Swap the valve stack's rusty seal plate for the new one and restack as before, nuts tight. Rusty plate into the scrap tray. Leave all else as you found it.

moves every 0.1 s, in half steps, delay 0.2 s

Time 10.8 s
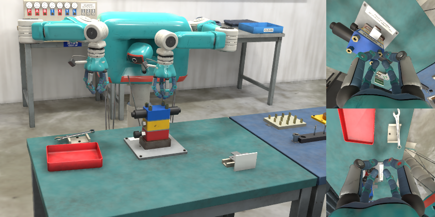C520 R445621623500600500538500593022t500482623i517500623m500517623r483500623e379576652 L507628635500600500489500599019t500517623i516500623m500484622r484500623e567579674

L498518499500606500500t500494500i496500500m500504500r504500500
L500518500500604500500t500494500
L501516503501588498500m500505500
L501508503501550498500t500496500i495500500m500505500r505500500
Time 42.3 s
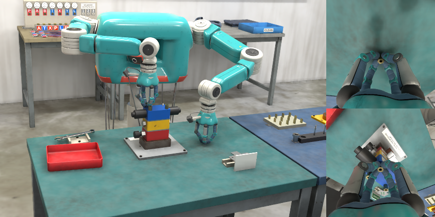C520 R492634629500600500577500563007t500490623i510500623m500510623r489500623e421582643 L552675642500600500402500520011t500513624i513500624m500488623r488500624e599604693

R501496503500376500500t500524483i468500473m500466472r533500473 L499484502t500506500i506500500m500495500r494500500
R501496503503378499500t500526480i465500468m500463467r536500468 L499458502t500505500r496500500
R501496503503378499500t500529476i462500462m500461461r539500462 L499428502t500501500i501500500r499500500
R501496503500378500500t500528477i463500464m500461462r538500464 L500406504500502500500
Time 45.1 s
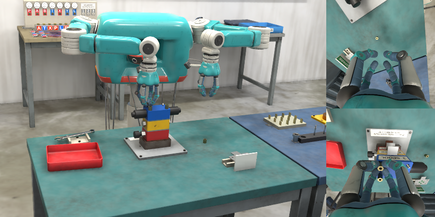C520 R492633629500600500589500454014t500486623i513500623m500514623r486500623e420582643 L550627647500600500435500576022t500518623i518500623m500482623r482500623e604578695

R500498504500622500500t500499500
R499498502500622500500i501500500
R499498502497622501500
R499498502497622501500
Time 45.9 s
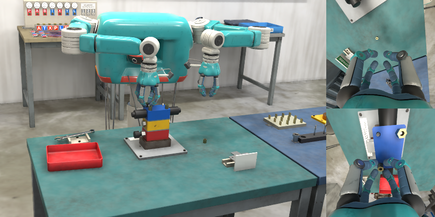C520 R492634629500600500437500422022t500483623i518500623m500518623r483500623e421581643 L550627647500600500435500576022t500518623i518500623m500482623r482500623e604578695

R499498502498622499500
R497498501500622500500e503508499
R499498502500622500500
R501498503498622499500
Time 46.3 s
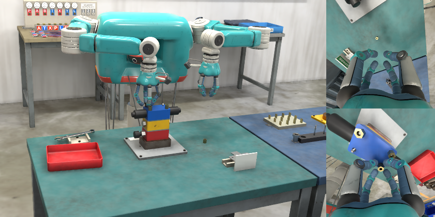C520 R492634629500600500400500501022t500483623i517500623m500518623r483500623e420582643 L550627647500600500435500576022t500518623i518500623m500482623r482500623e604578695

R501496503497622501500
R499496502500622500500
R499498502500622500500
R499498502500624500500
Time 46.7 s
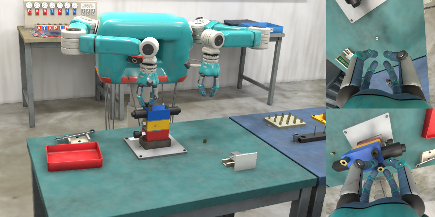C520 R492634629500600500438500579022t500483623i518500623m500518623r483500623e421582643 L550626647500600500435500576022t500518623i518500623m500482623r482500623e604578695

R501498503499622502500
R501498503497622501500
R499498502498622499500
R497498501498622499500
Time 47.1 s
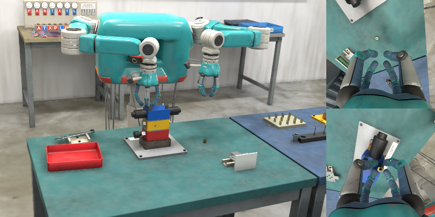C520 R492634629500600500523500597022t500483623i518500623m500518623r483500623e421582643 L550626647500600500435500576022t500518623i518500623m500482623r482500623e604578695

R499498502500622500500t500504500i496500500m500496500r504500500
R501496503500622500500
R499498502500596500500t500504500i495500500m500495500
R497500501500548500500t500504500i495500500m500495500r504500500
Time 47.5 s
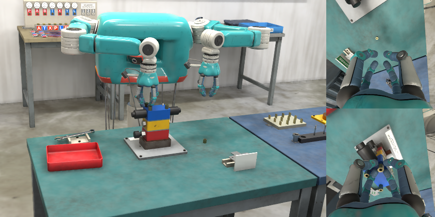C520 R492634629500600500590500543019t500484623i516500623m500517623r485500623e421581643 L550626647500600500435500576022t500518623i518500623m500482623r482500623e604578695

R499498502500514500500t500504500i495500500m500495500r504500500
Rt500504500i495500500m500495500r504500500
Rt500505497i491500495m500491495r509500495
R499498502500472500500t500517489i475500482m500475482r525500483
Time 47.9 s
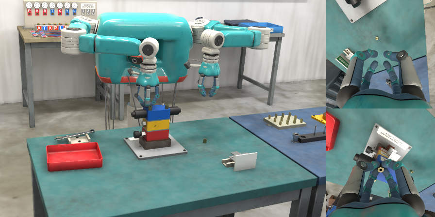C520 R492634629500600500599500511011t500488623i512500624m500513624r487500623e420581643 L550627647500600500435500576022t500518623i518500623m500482623r482500623e604578695

R501498503500424500500t500523482i467500471m500467471r533500472
R499496502500392500500t500520486i471500478m500471478r528500478
R499494502500380500500t500517489i475500482m500475482r525500482
R501494503500378500500t500515490i477500484m500477484r523500484
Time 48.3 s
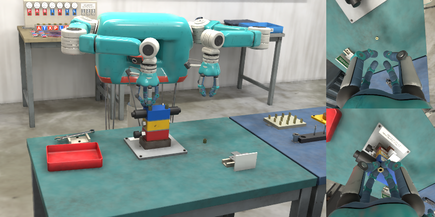C520 R492635629500600500589500545007t500490622i510500622m500510622r489500622e420582643 L550627647500600500435500576022t500518623i518500623m500482623r482500623e604578695

R501494503500378500500t500514491i479500486m500478486r521500486
R499494502502378501500t500513492i480500487m500480487r520500487
R499494502502378501500r519500488
R499494502500378500500t500512493i481500488m500481488
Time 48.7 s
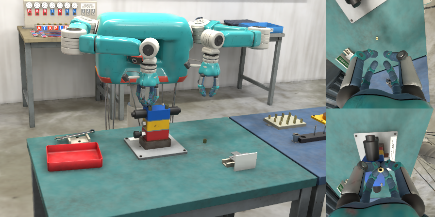C520 R492635629500600500521500598007t500490622i510500622m500511622r489500622e421582643 L550627647500600500435500576022t500518623i518500623m500482623r482500623e604578695

R499494502501378498500r518500489
R499494502501376498500
R499494502500378500500i482500489m500482489
R499494502500378500500
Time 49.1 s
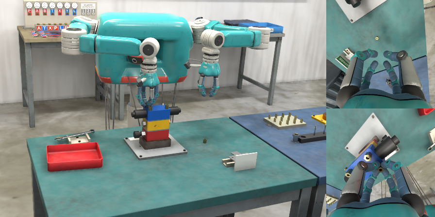C520 R492635629500600500437500577008t500489622i510500622m500511623r489500622e420582643 L550627647500600500435500576022t500518623i518500623m500482623r482500623e604578695

R499494502500378500500
R499496502500378500500
R499494502500378500500
R499494502502378501500
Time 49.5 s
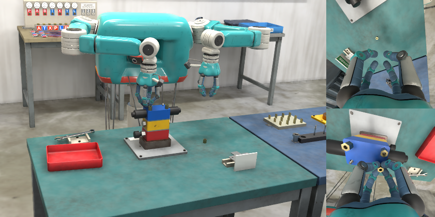C520 R492634629500600500400500499008t500489622i511500623m500511623r489500622e420582643 L550627647500600500435500576022t500518623i518500623m500482623r482500623e604578695

R499494502502378501500
R499494502500378500500
R499494502501376498500
R499494502501376498500
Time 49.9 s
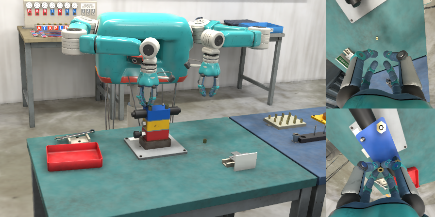C520 R492634629500600500439500421008t500489622i511500623m500511623r489500622e421582643 L550627647500600500435500576022t500518623i518500623m500482623r482500623e604578695

R499494502500378500500
R499494502500378500500
R499494502500378500500i482499489r517499489
R499494502500378500500
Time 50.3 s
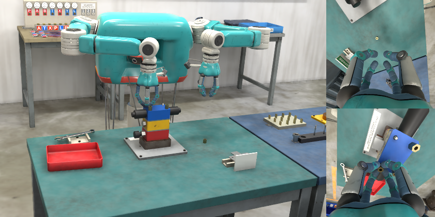C520 R492634629500600500524500403008t500489622i511500623m500511623r489500622e420582643 L550627647500600500435500576022t500518623i518500623m500482623r482500623e604578695

R499494502500378500500
R499494502500404500500t500506497i491500495m500491495r509500495
R499494502500452500500t500499500i499500500m500499500r501500500
R499492502500514500500t500498500i501500500m500501500r499500500
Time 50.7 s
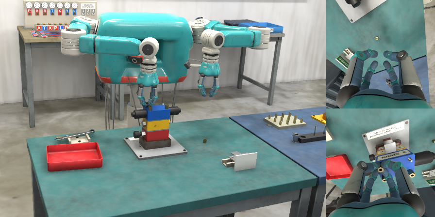C520 R492634629500600500590500456008t500489622i511500623m500511623r489500622e420582643 L550627647500600500435500576022t500518623i518500623m500482623r482500623e604578695

R501494503499574502500t500497500i502500500m500502500r497500500
R501496503499610502500t500497499i503500499m500503499r497500499
R499498502500620500500i503500499m500504499r497500499
R499498502500622500500t500498500m500503500
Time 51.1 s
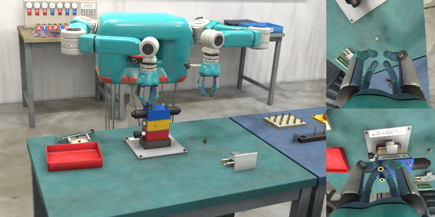C520 R492634629500600500577500437013t500487623i513500623m500513623r486500623e421582643 L550626647500600500435500576022t500518623i518500623m500482623r482500623e604578695

R498498504498622499500t500498501i503500501m500503501r498500501
R498498504498622499500t500498501r498500501
R499498502500622500500
R499498502500622500500i501500500m500501500
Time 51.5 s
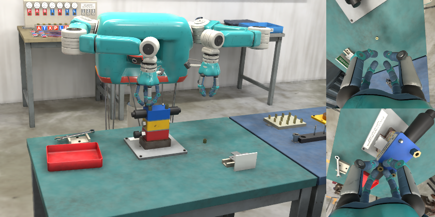C520 R492634629500600500499500400019t500484623i516500623m500516623r484500622e420582643 L550627647500600500435500576022t500518623i518500623m500482623r482500623e604578695

R501498503500622500500t500499500
R499498502498622499500
R499498502497622501500
R499496502499622502500
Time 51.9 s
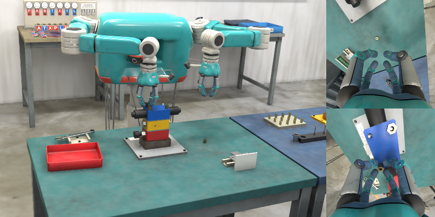C520 R492634629500600500421501438021t500483623i517500623m500517623r483500623e420581643 L550627647500600500435500576022t500518623i518500623m500482623r482500623e604578695

R499498502500622500500
R501498503498622499500
R499498502498622499500
R499496502500622500500e500504500
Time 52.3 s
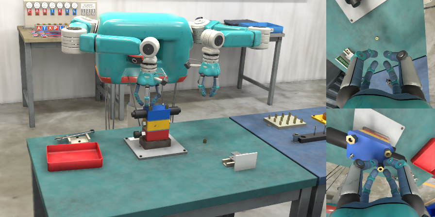C520 R492634629500600500403500523022t500482623i517500623m500517623r483500623e420581643 L550627647500600500435500576022t500518623i518500623m500482623r482500623e604578695

R499496502500624500500
R501498503500622500500
R501498503498622499500
R499498502497622501500
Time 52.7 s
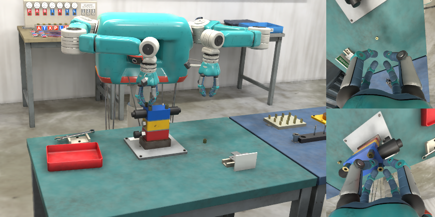C520 R492634629500600500458500591022t500482623i517500623m500517623r483500623e420581643 L550627647500600500435500576022t500518623i518500623m500482623r482500623e604578695

R499496502499622502500
R499496502500622500500
R499498502500622500500
R499498502498622499500t500504500i495500500m500495500r504500500
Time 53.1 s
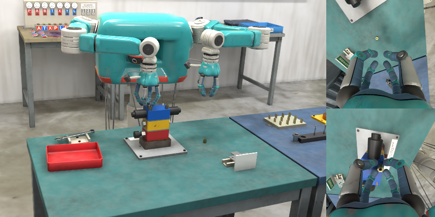C520 R492634629500600500544500590022t500482623i517500623m500517623r483500623e421581643 L550626647500600500435500576022t500518623i518500623m500482623r482500623e604578695

R501496503498622499500
R499496502500596500500t500504500i495500500m500495500r504500500
R499498502500548500500t500504500i495500500m500495500r505500500e500510500
Rt500504500i495500500m500495500r505500500
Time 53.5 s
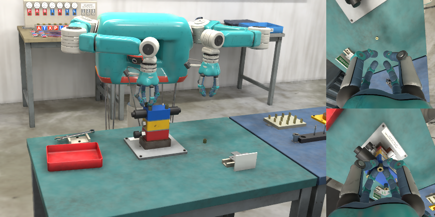C520 R492634629500600500597500524015t500485623i514500623m500514623r486500623e420580643 L550626647500600500435500576022t500518623i518500623m500482623r482500623e604578695

R499498502t500505500i494500500m500499500r505500500
Rt500503498i495500497m500495497r505500497
R499498502500474500500t500507495i488500492m500487492r512500492
R499498502500426500500t500512492i481500487m500480487r519500487
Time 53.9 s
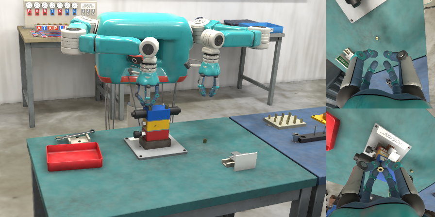C520 R492634629500600500599500512011t500488624i511500625m500513624r488500624e420582643 L550627647500600500435500576022t500518623i518500623m500482623r482500623e604578695

R499496502500390500500t500513492i480500487m500480487r520500487
R499496502500380500500t500512493i481500488m500481488r519500488
R499496502500378500500m500481489r519500489
R499494502500378500500
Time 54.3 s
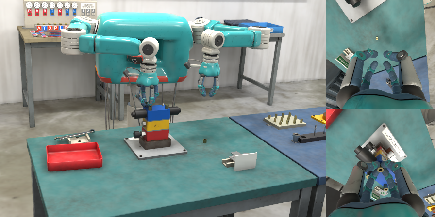C520 R492634629500600500577500564008t500489622i510500623m500511622r489500622e420582643 L550627647500600500435500576022t500518623i518500623m500482623r482500623e604578695

R501494503500378500500
R501496503500378500500
R499496502500378500500
R499496502500378500500
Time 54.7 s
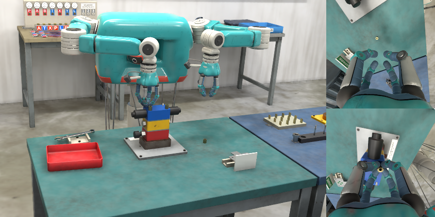C520 R492634629500600500498500600008t500489622i510500623m500511623r489500623e420582643 L550627647500600500435500576022t500518623i518500623m500482623r482500623e604578695

R501496503500378500500
R501496503500378500500
R501494503502376501500
R501494503502376501500
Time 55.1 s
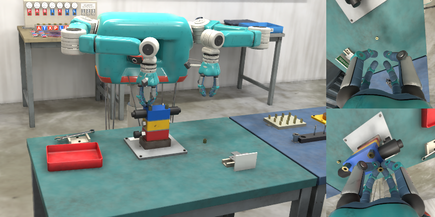C520 R492634629500600500421500561008t500489622i510500623m500511623r489500623e420582643 L550627647500600500435500576022t500518623i518500623m500482623r482500623e604578695

R499496502500378500500
R499496502501378498500
R499496502501378498500
R499496502500378500500
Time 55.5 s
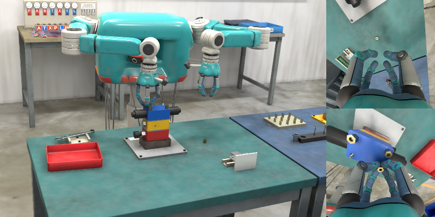C520 R492634629500600500403500476008t500489622i510500623m500511623r489500623e421582643 L550627647500600500435500576022t500518623i518500623m500482623r482500623e604578695

R499494502500378500500
R499494502500378500500
R499496502500378500500
R499496502500378500500
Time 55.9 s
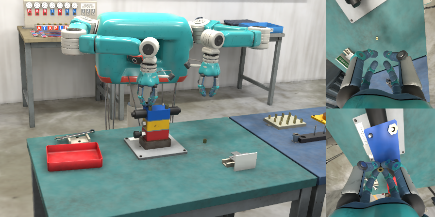C520 R492634629500600500458500409008t500489622i510500623m500511623r489500623e420582643 L550627647500600500435500576022t500518623i518500623m500482623r482500623e604578695

R499496502502378501500
R499494502502378501500
R499494502500378500500
R499496502500378500500
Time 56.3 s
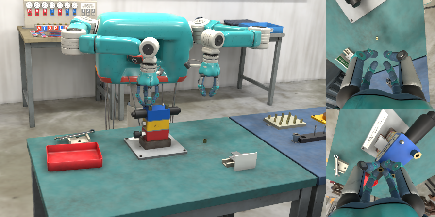C520 R492634629500600500545500411008t500489622i510500623m500511623r489500623e421582643 L550627647500600500435500576022t500518623i518500623m500482623r482500623e604578695

R499494502500404500500t500506497i490500495m500490495r510500495
R499494502500452500500t500499500i499500500m500499500r501500500
R499494502500514500500t500498500i501500500m500501500r499500500
R499494502500574500500t500497500i502500500m500503500r497500500
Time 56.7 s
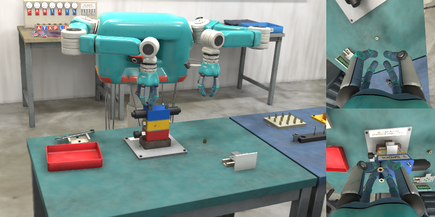C520 R492634629500600500594500466009t500489622i511500623m500511623r489500623e420582643 L550627647500600500435500576022t500518623i518500623m500482623r482500623e604578695

R499496502500608500500t500497499i503500499m500503499r496500499
R499498502500620500500i503500499m500503499
R499500502499622502500t500499500
R499500502497622501500i503500500m500502500r498500500
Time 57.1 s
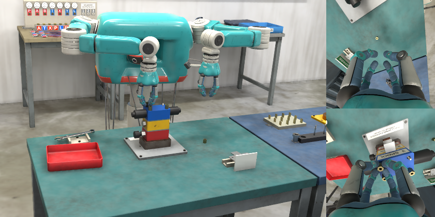C520 R492633629500600500562500421015t500485622i513500623m500514623r486500623e420582643 L550627647500600500435500576022t500518623i518500623m500482623r482500623e604578695

R501498503498622499500t500499501m500502501
R499498502498622499500r498500501
R499498502500622500500t500503501i496500501m500496501r504500501
R499498502500622500500m500495500
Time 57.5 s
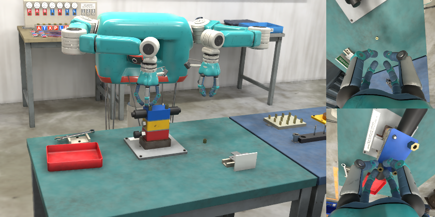C520 R492634629500600500477500403019t500484623i516500623m500516623r484500623e421582643 L550627647500600500435500576022t500518623i518500623m500482623r482500623e604578695

R500498504500596500500t500505500i495500500m500494499r505500500
R498498504498548499500t500505500i494500499m500493499r506500499
R499498502i494500500m500499500r506500500
R499498502500502500500t500500499i499500499r506500499
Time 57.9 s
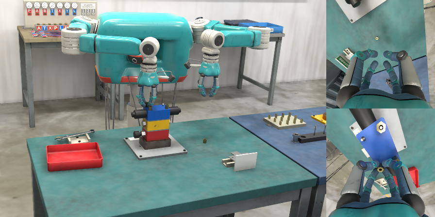C520 R492634629500600500417500445012t500487623i513500624m500513624r487500624e420581643 L550627647500600500435500576022t500518623i518500623m500482623r482500623e604578695

Rt500506497i492500496m500491496r507500496
Rt500511493i485500490m500483490r514500490
Rt500513493i481500489m500481489r517500489
R499498502500492500500t500510494i485500491m500485491r513500492
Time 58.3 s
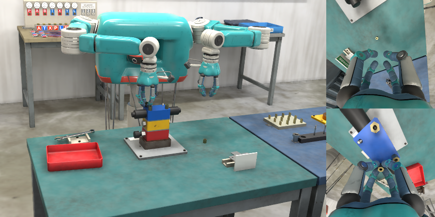C520 R492634629500600500415500447011t500488623i512500624m500512624r489500624e420582643 L550627647500600500435500576022t500518623i518500623m500482623r482500623e604578695

R499496502500458500500t500510495
R499496502500420500500
R501496503500400500500i485500491m500485491r514500492
R501496503500398500500t500511494i484500491m500484491
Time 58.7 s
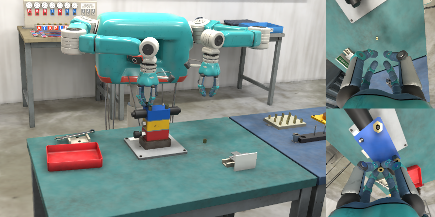C520 R492634629500600500428500430009t500489623i511500623m500511623r490500623e420582643 L550627647500600500435500576022t500518623i518500623m500482623r482500623e604578695

R499496502500398500500
R499496502500396500500r515500491
R501496503502396501500i483500490m500483490
R501496503502398501500r516500491
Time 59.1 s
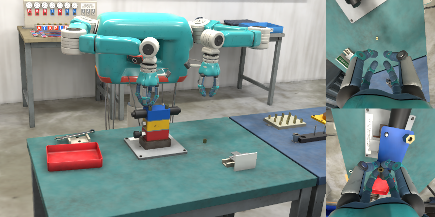C520 R492634629500600500495500400009t500489623i511500623m500511623r490500623e420582643 L550627647500600500435500576022t500518623i518500623m500482623r482500623e604578695

R501494503500398500500t500512494m500482490
R499494502501396498500t500512493r517500490
R499494502500396500500t500513493i481500489m500481489r518500489
R501494503500404500500t500510494i485500491m500485491r515500491
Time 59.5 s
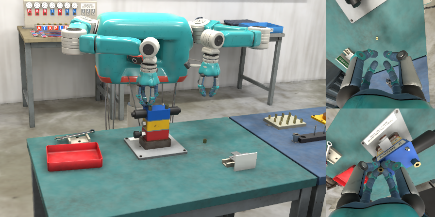C520 R492634629500600500565500424009t500489623i511500623m500511623r489500623e420582643 L550627647500600500435500576022t500518623i518500623m500482623r482500623e604578695

R501494503500440500500t500503498i495500497m500494497r505500497
R501494503500486500500t500499500i501500500m500501500r499500500
R501494503500546500500t500498500i502500500m500502500r498500500
R499494502500594500500t500497500i503500500m500503500r497500500
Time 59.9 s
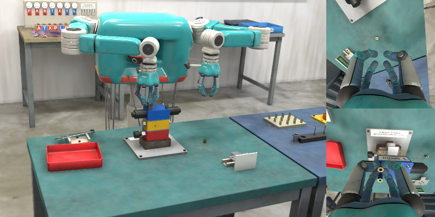C520 R492634629500600500595500469010t500488623i512500623m500512623r489500623e421582643 L550627647500600500435500576022t500518623i518500623m500482623r482500623e604578695

R499496502500616500500t500496500i504500500m500504500r496500500
R499498502499622502500t500496500i505500500m500504500r495500500
R499498502497622501500
R498498504498622499500
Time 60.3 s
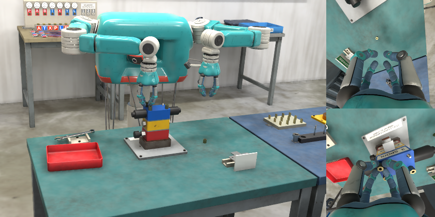C520 R492634629500600500555500417017t500484623i515500623m500515623r485500623e421581643 L550627647500600500435500576022t500518623i518500623m500482623r482500623e604578695

R498498504498622499500r499500500
R499498502500622500500
R500498500500622500500
R499498502500622500500
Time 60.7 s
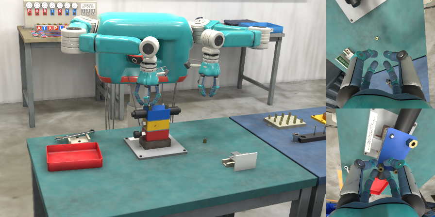C520 R492634629500600500469500405022t500482623i518500623m500517624r482500623e421581643 L550627647500600500435500576022t500518623i518500623m500482623r482500623e604578695

R499498502498622499500
R499498502498622499500
R499498502499622502500e497508501
R499498502500622500500
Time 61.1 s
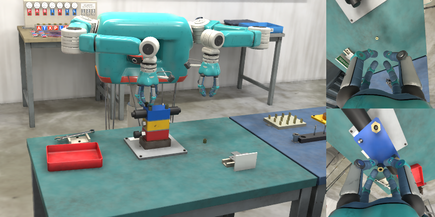C520 R492634629500600500406500465022t500482623i517500623m500517624r482500623e420581643 L550626647500600500435500576022t500518623i518500623m500482623r482500623e604578695

R501498503498622499500
R499496502497622501500
R499496502499622502500
R501498503500624500500
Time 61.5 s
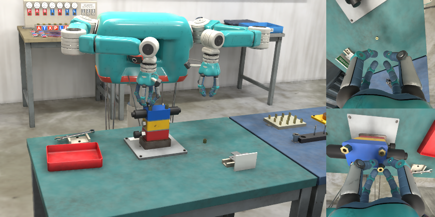C520 R492634629500600500414500551022t500482623i518500623m500517624r482500623e420582643 L550627647500600500435500576022t500518623i518500623m500482623r482500623e604578695

R501498503498622499500
R499498502498622499500
R499496502500622500500
R499498502500622500500
